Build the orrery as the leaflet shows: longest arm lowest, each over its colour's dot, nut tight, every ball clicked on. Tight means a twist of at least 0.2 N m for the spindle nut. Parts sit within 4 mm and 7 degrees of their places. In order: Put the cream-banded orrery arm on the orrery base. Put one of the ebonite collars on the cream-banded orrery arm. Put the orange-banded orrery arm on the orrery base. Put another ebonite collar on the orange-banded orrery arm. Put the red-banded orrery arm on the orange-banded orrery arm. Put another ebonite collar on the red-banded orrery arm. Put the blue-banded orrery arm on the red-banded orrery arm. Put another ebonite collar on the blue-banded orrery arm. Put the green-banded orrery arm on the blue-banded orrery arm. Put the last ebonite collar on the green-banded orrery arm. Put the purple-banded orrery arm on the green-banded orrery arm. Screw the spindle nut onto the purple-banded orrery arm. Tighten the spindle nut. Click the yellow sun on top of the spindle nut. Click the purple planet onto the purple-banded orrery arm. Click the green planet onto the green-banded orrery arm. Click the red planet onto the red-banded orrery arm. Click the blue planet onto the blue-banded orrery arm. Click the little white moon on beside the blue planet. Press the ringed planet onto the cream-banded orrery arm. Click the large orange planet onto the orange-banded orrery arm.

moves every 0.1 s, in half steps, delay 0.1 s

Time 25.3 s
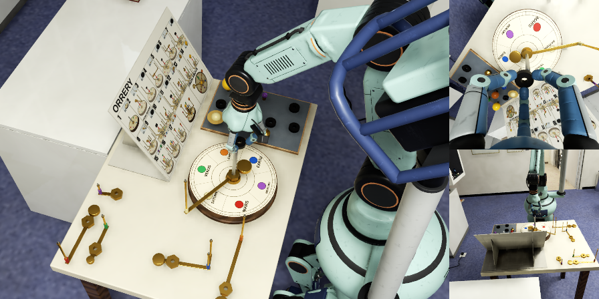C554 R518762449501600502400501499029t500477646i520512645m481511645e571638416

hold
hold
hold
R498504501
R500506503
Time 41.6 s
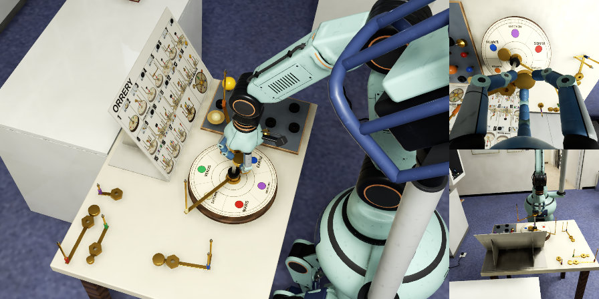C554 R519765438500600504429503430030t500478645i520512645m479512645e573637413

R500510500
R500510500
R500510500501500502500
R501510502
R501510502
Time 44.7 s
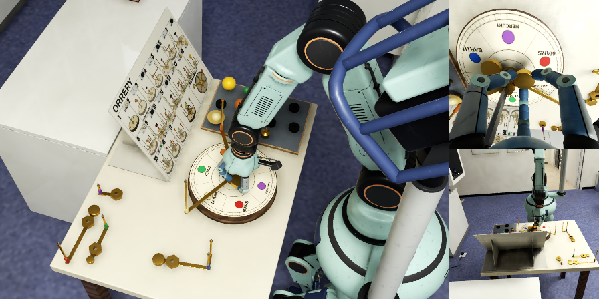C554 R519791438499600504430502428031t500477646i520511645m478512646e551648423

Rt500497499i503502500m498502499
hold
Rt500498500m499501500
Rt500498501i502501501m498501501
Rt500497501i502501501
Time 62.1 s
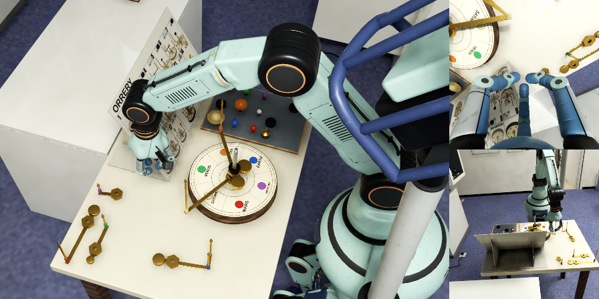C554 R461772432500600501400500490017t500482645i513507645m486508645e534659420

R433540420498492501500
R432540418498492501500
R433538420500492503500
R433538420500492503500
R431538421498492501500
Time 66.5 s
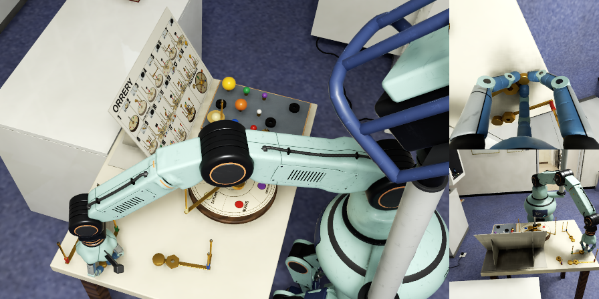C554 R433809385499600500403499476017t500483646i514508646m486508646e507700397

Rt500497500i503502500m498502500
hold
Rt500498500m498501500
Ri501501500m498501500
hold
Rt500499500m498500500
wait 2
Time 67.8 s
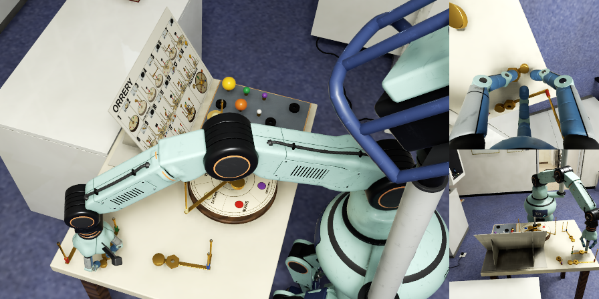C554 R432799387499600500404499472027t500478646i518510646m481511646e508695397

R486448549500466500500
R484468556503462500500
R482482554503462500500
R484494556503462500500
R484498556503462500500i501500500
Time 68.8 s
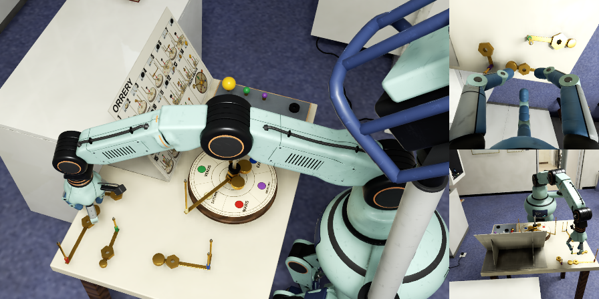C554 R424790416498600503443501418040t500472646i525514646m476514646e508697410

R485560545503470500500
R491564529503480500500
R497554512
R500530503
hold
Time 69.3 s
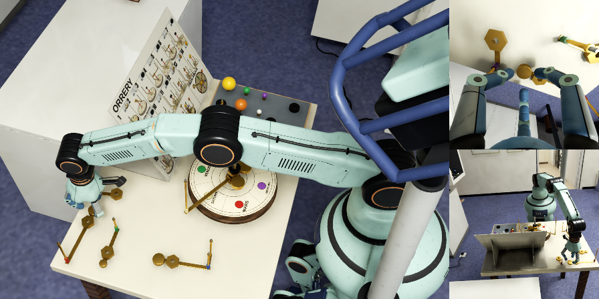C554 R422804424498600504459503409040t500472646i525514646m476514646e505710414

hold
hold
hold
R502508499
R503516500498498501500
R501520502
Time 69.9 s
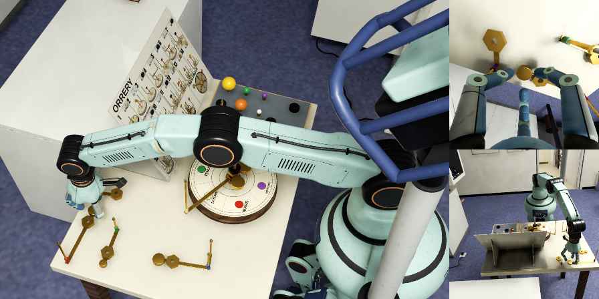C554 R422805424497600504459502409040t500472646i525514646m476514646e504711414

R500518500
R500518500
R500516500
R500510500
hold
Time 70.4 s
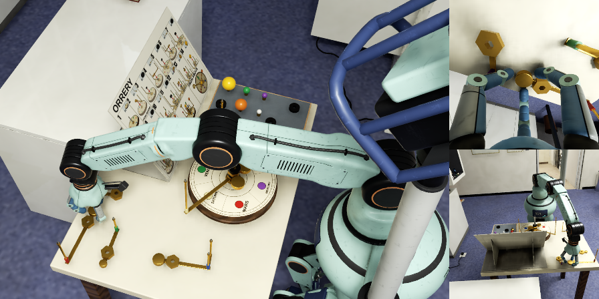C554 R422810424497600503460502409040t500472646i525514646m476514646e504714415

Rt500505500i496498501m504498500
Rt500511500i491496501m510495500
Ri491495501
Rt500503499i496498499m504498499
Rt500514492i484491490m518488488
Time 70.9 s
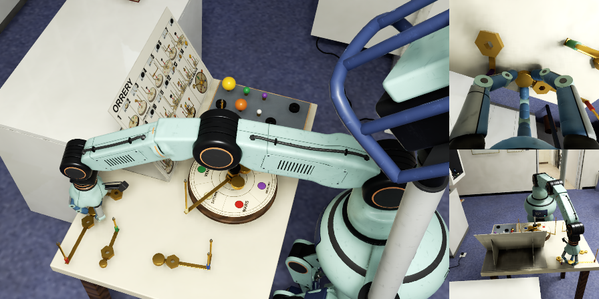C554 R422809424497600503460501409027t500479647i519511647m481512647e504714415

Rt500525484i471483478m531481475
Rt500530481i466480472m536478469
Ri466481473m535478470
Rt500526484i469483477m532479474
Rt500521489i475487484m526482481
Rt500520489i476488485m525483482
R500498500
R500484500m525482482
R500466500
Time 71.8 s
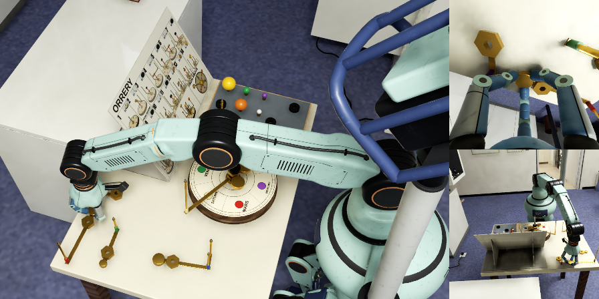C554 R422810424497600503460502409024t500480645i518510645m482511645e504714415

R500446500t500521488i474486483m527481480
R500434500i475486483
R500426500t500524486i471484480m530479476
R501426502t500527484i468482476m533478472
R504426502t500528483i467481474m535477470
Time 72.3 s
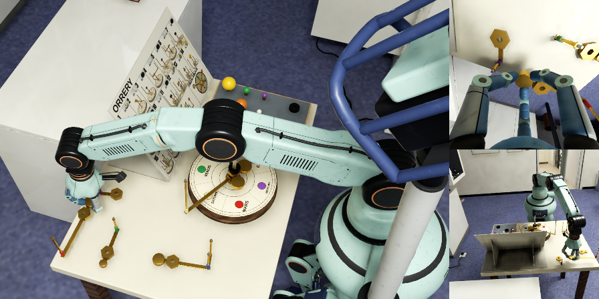C554 R422796424497600503460502409024t500480645i517510645m482511645e506704414

R511428505499498498500
R522428507499496498500
R535432512499494498500
R558434520497490500500
R579438527497488500500
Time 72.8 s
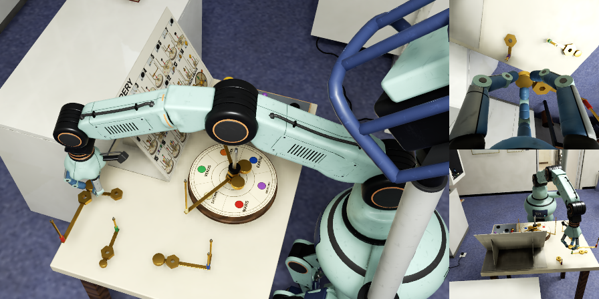C554 R426777425497600503462502407024t500481645i517510644m482511645e511689415

R592448533497486500500
R597458536499484498500i467482474m534476469
R599464535499482498500
R599464535497482500500
R600462537496484498500
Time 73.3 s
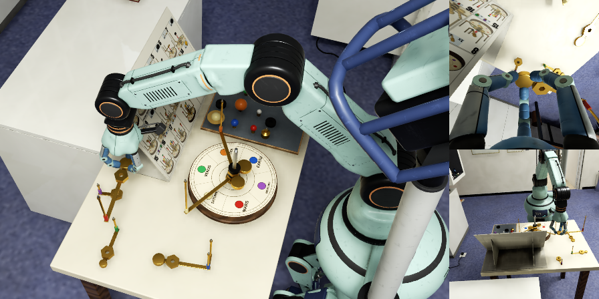C554 R450764434497600501475501403024t500480645i517510644m482510645e530663419

R600462537498484497500
R599464535499482498500
R599464535499482498500
R599464535498484497500
R598464538496484498500
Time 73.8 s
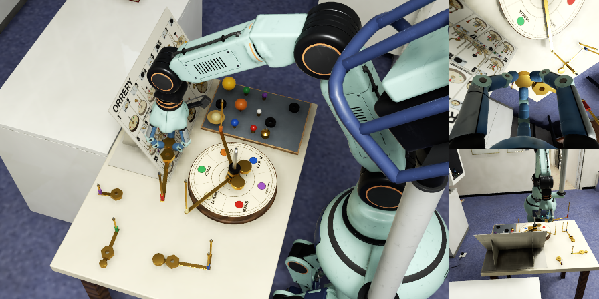C554 R477754444496600499491499400024t500480645i517510644m482510645e551647420

R598464538497482500500
R597468536499482498500
R596484535499484498500
R592506533499484498500
R570540526499488498500t499528483i469481475
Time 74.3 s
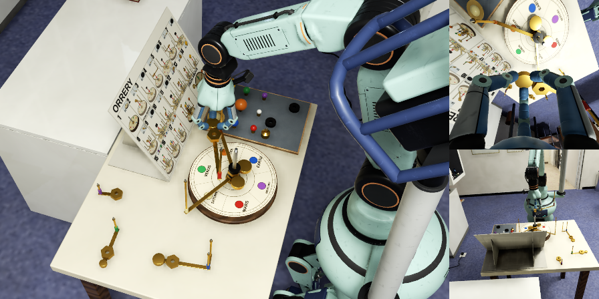C554 R504746453497600497507497400024t500480645i517510644m482510645e570638417

R542568517499492498500
R516570508
R504554502
R502530499
hold
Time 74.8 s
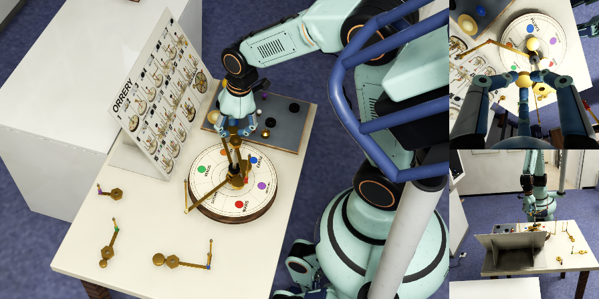C554 R514761457497600496513496401024t500480645i517510644m482510645e568640421

hold
Rt499528483m535476468
hold
R500502500500498500500
R500506500500496500500
R500508500500496500500
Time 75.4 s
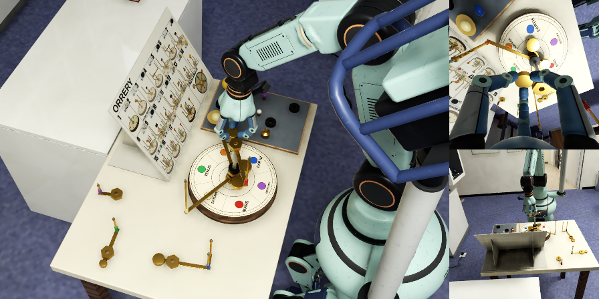C554 R515762457497600496514497401024t500480645i517510644m482510645e567640421

R500508500501496502500
R502508499t499528482i469481476
R502508499
R500510500
R500510500
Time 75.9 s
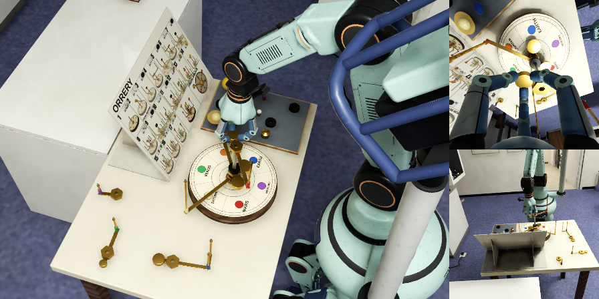C554 R515765457497600497517498401024t500480644i517510644m482510645e566640422

R500508500t499528482m536476467
R500508500
R500510500
R500512500t499528483i470482477
R500510500
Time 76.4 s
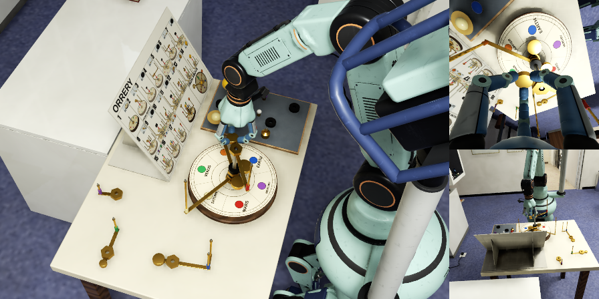C554 R515768457497600497517498401024t500480644i517510644m482510645e564641423

R500508500
R500506500
hold
hold
hold
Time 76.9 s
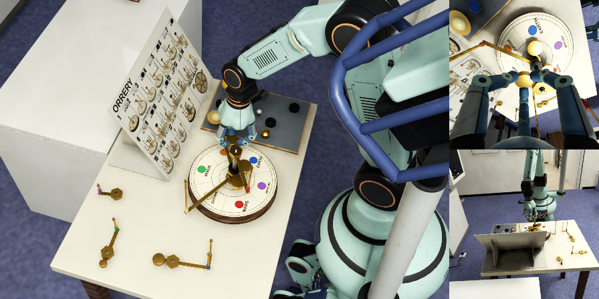C554 R515770457497600497517498401024t500480644i517510644m482510645e563642424

R500510500499498498500
R500522500
R500536500500496500500
R500544500498494501500
R500548500498494501500t499528483m536476466
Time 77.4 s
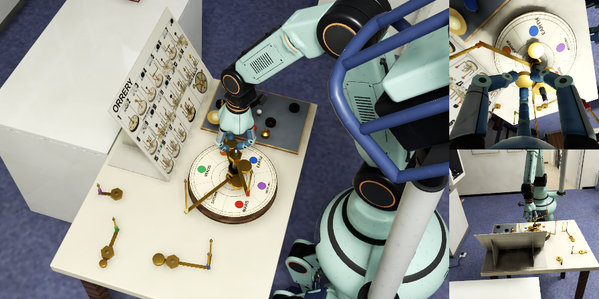C554 R515776457497600497519497402024t500480644i517510644m482510645e560644426

R498548501500496500500t499528483
R499540498500496500500t499528483
R499528498500496500500t499528483i471481478
R500516500t499528483i471482478
Rt499528483
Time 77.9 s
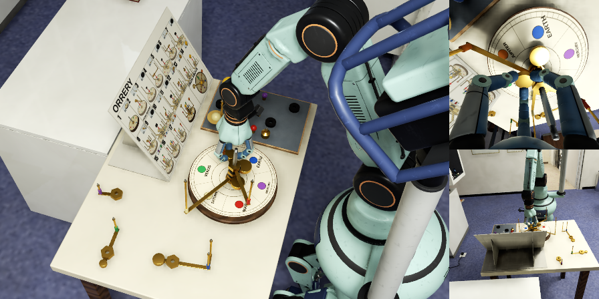C554 R514787457497600496523497403024t500480644i517510644m482510645e552649432

Rt499528483m536476465
Rt499528483
Rt499528483
Rt499528483m536476466
Rt499525486i473483481m533477471
Rt499520490i480487487m527480478
Rt499514494i488491493m521483485
Rt499510496i492494496m516486489
Rt499508497i495496498m513488491
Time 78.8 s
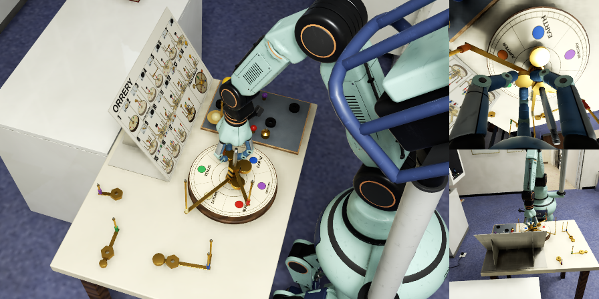C554 R514787457497600497523497403025t500480645i518510645m482510645e552650432

Rt499507497i496497498m511490493
Rt499506498i497497499m510491494
Rt499505498i498498499m508493495
R498500501500498500500i499498499
R498502501500496500500t500503499i499499499m506495497
Rt500501500i499499500m502498500
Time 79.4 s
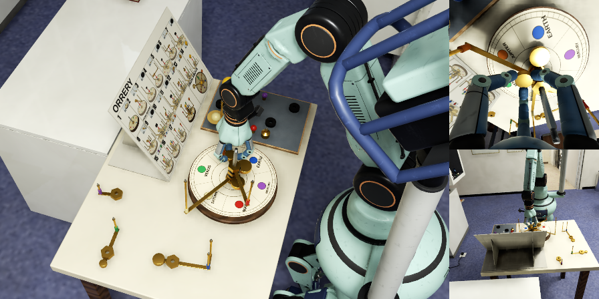C554 R514787457497600497523497403027t500479645i519510646m481510645e552650432

Rt500499500i500501500m499501500
Rt500497500i502501500m497501500
hold
hold
Rt500499500i502501500m499501500
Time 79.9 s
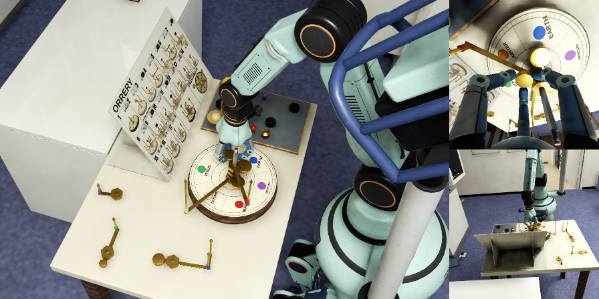C554 R514788457497600496525497403032t500475646i521511646m478511646e552650432

Rt500498501i502502501m499502501
Rm499502501
Rm499502501
Rt500499500i501501500m499501500
R500496500m499501500
R500480500t500499500
R502464503500502500500
R515458521500510500500
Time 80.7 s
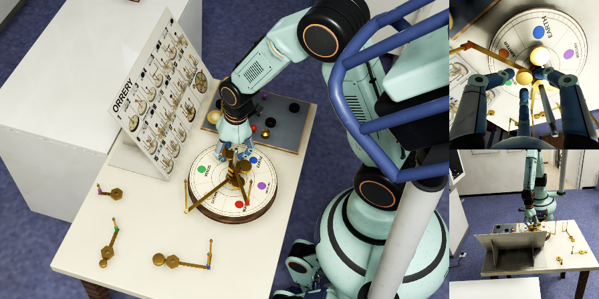C554 R514785457497600496524497403038t500473647i524514646m476513646e553649431

R528462539502522499500
R537486552500530497500
R543510560500532497500t500498500i501501500m499501500
R545520563500534497500
R545522563500534497500t500499500m499501500
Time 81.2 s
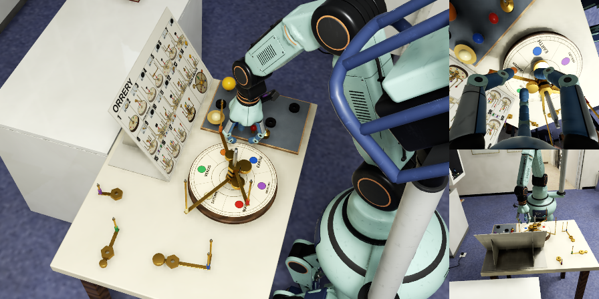C554 R523781470498600497501497400040t500472647i524514646m476514646e559646433

R544522562500534497500
R545522563502536496500
R545520563503536498500
R547522562502534499500
R546526561502534499500
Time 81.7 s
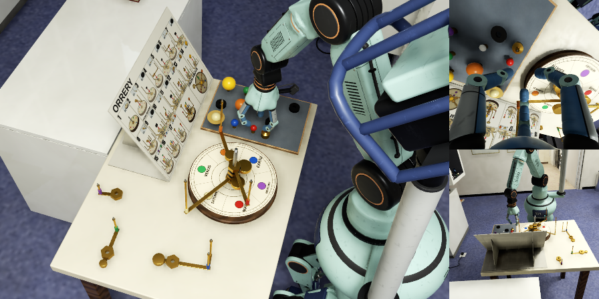C554 R535786487499600498468498405042t500471647i525515646m475515647e560651444

R544532562502534496500
R539544558502532496500
R535556549503526498500
R522556531503516500500
R510548515502508499500
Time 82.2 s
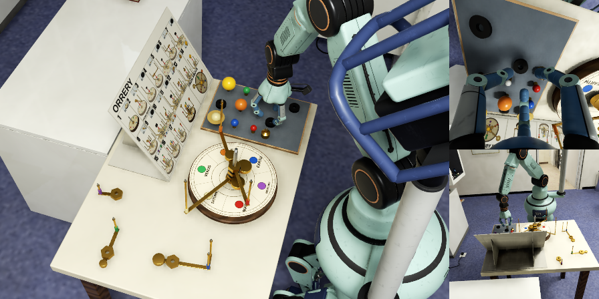C554 R546798502500600499443499418042t500471647i525515646m475515647e561659458

R504526502502502499500
R500508500
hold
hold
R500506500
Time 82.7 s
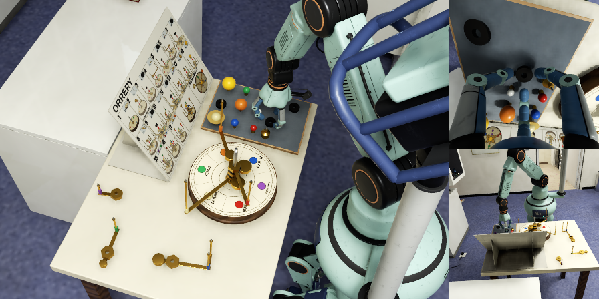C554 R547803503500600500442500419042t500471647i525515646m475515647e560664463

R499512498
R499516498
R500516500
R500514500
R500510500
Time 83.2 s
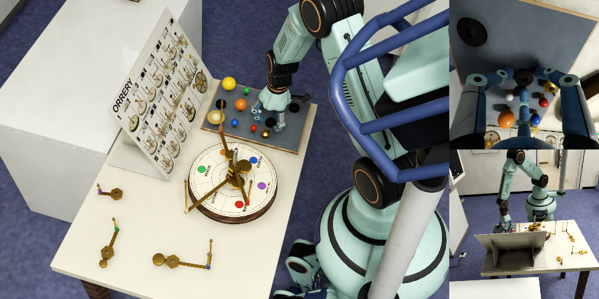C554 R547807503500600500442500419042t500471647i525515647m475515647e559666464

hold
R500502500
Rt500511500i491494500m509494500
Rt500503499i496498499m503498499
Rt500507498i492495497m508495497
Rt500509496i489493495m511493495
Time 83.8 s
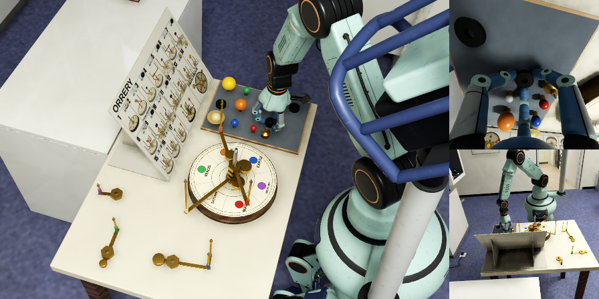C554 R547807503500600500442500419032t500477647i521512647m479512647e559667465

Ri490494496m511494496
hold
hold
R500484500
R500466497
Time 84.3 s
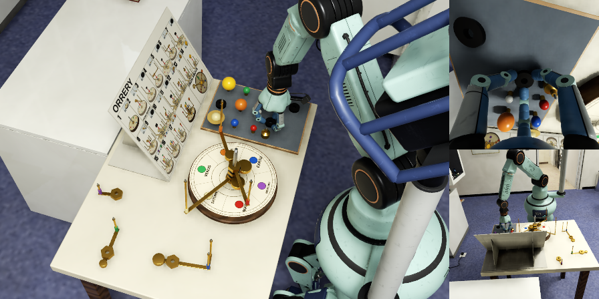C554 R547807503500600500442500419029t500478646i520511646m481511646e559667465

R498448494
R493436487
R486430473500500500500
R477428457
R467434440
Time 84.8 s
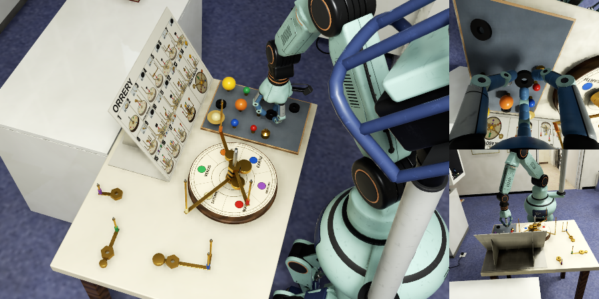C554 R545793500500600500442500419029t500478646i520511646m481511646e562657455

R456440425
R455446419
R453446418
R455448417
R455448417
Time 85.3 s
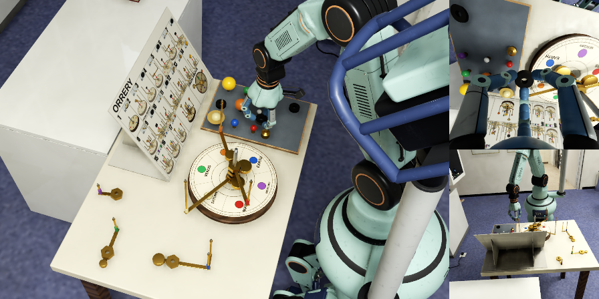C554 R534777480500600501442501419029t500478646i520511646m481511646e564645435

R453448418
R453448418
R452452416
R453462418
R463486438
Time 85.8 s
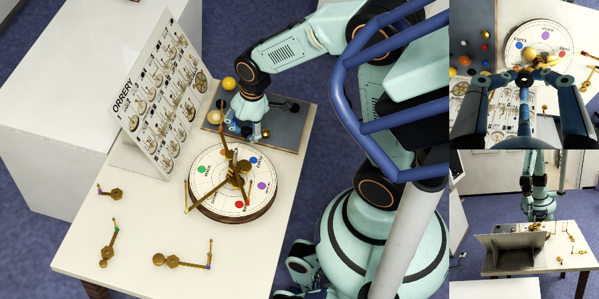C554 R522763457500600501442501419029t500478646i520511646m481511646e571638419

R476510463
R488514484
R497506495t500507498i490494496m509493496
hold
hold
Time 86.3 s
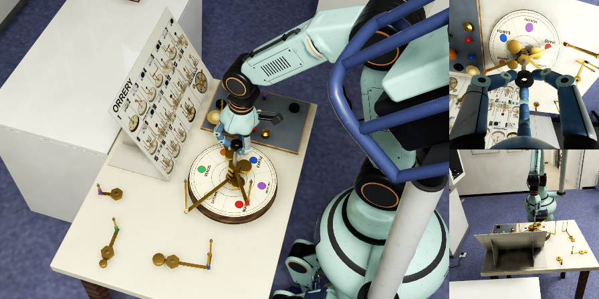C554 R517762448500600501442501419029t500478646i520511646m481511646e571638417

hold
R498504501
R500506500
R501506502
R501508502
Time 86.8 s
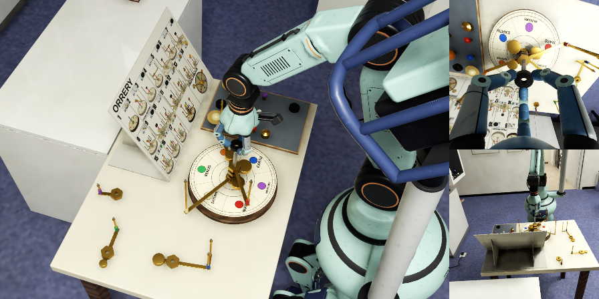C554 R517763448500600500442500419029t500477646i519511646m480510646e570638417

R500510500
R500510500502500499500
R500510500i492494496m510495496
R500512500
R500512500
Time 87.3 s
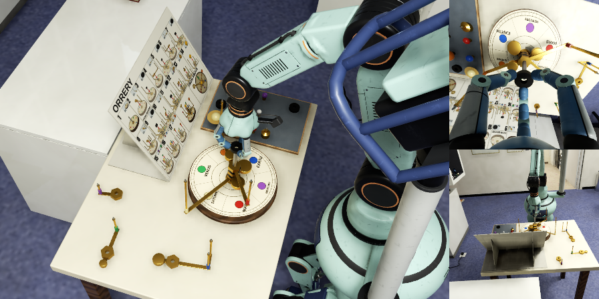C554 R517765448500600501442501419029t500477646i519511646m480510646e568639418

R500512500
R500510500
R500510500
R500510500
R500510500
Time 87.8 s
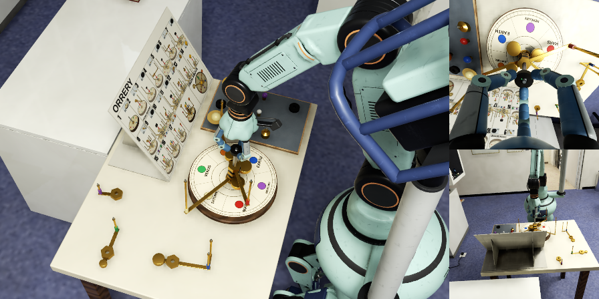C554 R517768448500600501442501419029t500477646i520510646m481511646e566640419

hold
R501502502
hold
hold
R500510500
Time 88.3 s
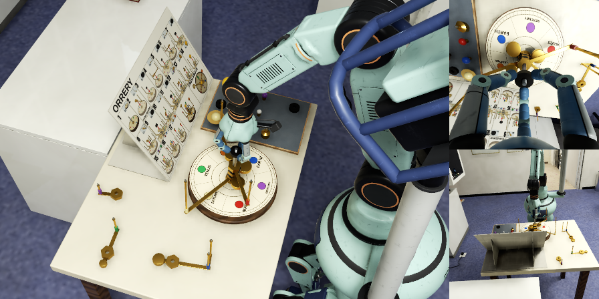C554 R517770448500600501442501419029t500477646i520511646m481511646e565640420

R500522500
R500532500
R500538500t500508496m508493496
R500540500
R500540500
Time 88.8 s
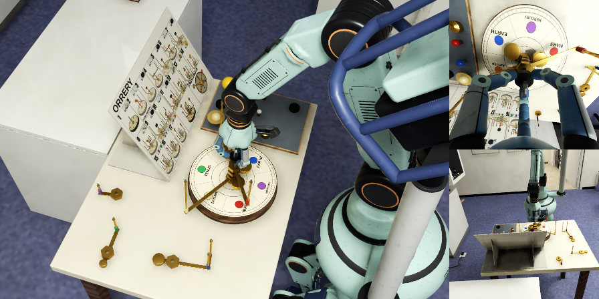C554 R517777448500600501442501419029t500477646i520511646m481511646e561643422

R500534500
R500526500t500506498i493496497m506496497
R500514500t500502499i498498499m502499499
R500506500t500499500i501500500m499501500
Rt500497500i503501500m498501500
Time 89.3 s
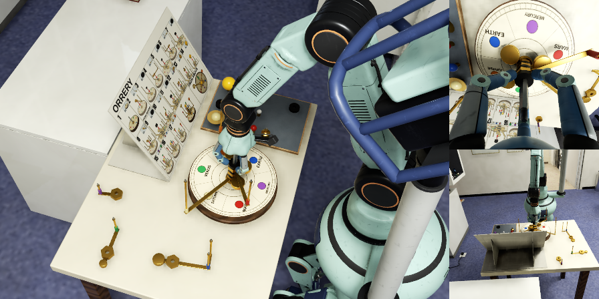C554 R517784448500600501442501419030t500477646i520511646m480511646e555646425

Rt500497500i503501500m498501500
Ri502501500m498501500
Ri501501500m498501500
R500496500t500499500i501502500m498501500
R500480500m498501500
R500458500t500499501i501501501
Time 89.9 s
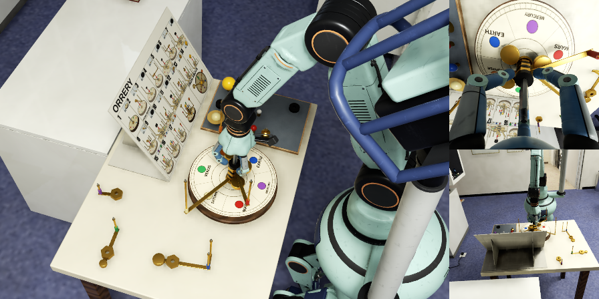C554 R517784448500600501442501419037t500473646i523513646m477513646e555646425

R500436500
R500420500t500499500
R499414498m500501501
R495414493
R484418482
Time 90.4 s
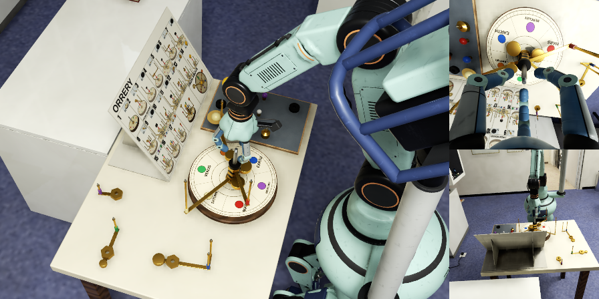C554 R517766448500600501442501419040t500472646i524514647m475514646e568639418

R472426468
R454448447
R439472428497502500500
R432492418
R431504417498504501500
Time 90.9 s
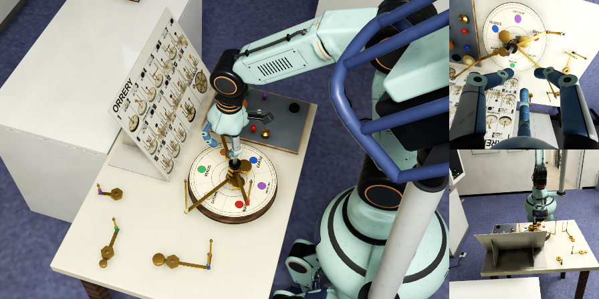C554 R507750437500600501441501419041t500472646i524514647m475515647e574637412

R431508417
R430510415498502501500
R430510415
R430510415496502501500
R430512415
